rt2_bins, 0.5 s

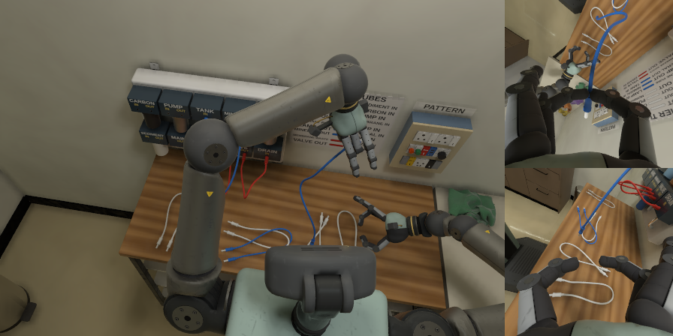R 437 -178 216, -3 88 -48, 88 25 40, 27, tips 0 -23 128, 23 102 129, 0 22 130, -23 102 130. L 486 -68 564, -6 -28 -96, 86 48 -19, 0, tips 0 11 129, 23 -75 146, 0 -7 131, -23 -76 146. Base. Camera -131 87 1329, 56 8 -83, 17 -99 2

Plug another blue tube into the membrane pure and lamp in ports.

0 131 147 125 135 159 114 199 128 128 128 128 128 128 128 128 128 128 128 128 144 154 136 130 135 202 255 128 128 128 128 127 128 128 128 128 128 128 128 128 128 128
